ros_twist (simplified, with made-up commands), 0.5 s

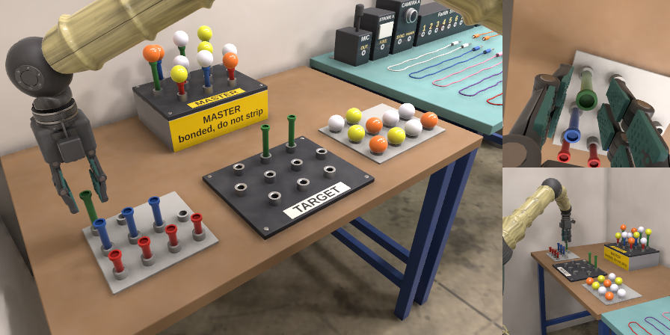R 849 243 96, 0 0 -100, -29 -96 0, 39. Camera 257 476 514, 54 -63 -56, -78 -63 -4

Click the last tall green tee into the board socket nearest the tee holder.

twist: {linear: {x: 0.000, y: 0.000, z: -0.003}, angular: {x: 0.00, y: 0.00, z: 0.00}}
gripper: {position: 0.000}
